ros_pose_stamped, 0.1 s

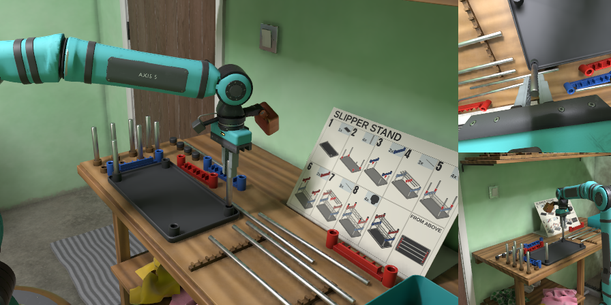R 699 -43 146, 0 0 -100, -36 93 0, 15. Base. Camera 428 -1048 671, 23 88 -41, 97 -25 2
pose: {position: {x: 0.6988, y: -0.0426, z: 0.1463}, orientation: {x: 0.184, y: -0.983, z: -0.002, w: 0.001}}
gripper: {position: 0.0149}
base: {forward: 0.0000, left: 0.0000, turn_left: 0.000}

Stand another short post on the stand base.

pose: {position: {x: 0.6983, y: -0.0430, z: 0.1399}, orientation: {x: 0.184, y: -0.983, z: -0.002, w: 0.000}}
gripper: {position: 0.0000}
